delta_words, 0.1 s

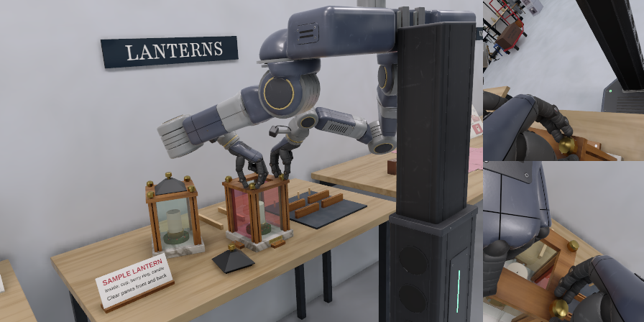R 107 364 1284, 0 100 1, -52 -1 85, 24, tips 14 28 125, 23 67 126, 6 66 126, -9 42 56, -22 42 51. L 3 364 1205, 0 100 0, -98 0 22, 23, tips 16 -29 124, 24 -66 125, 6 -67 125, -10 -43 56, -22 -41 51. Base. Camera 591, -2 23 97, 100 8 0

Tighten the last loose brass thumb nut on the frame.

R right 1 ccw 22 tipright 1 open 3t500498500i500501500m500502500r499500500l501499501 L right 1 down 1 near 1 ccw 20 open 1t500500500i500500500m500500500r500500500l501501501 B500500500
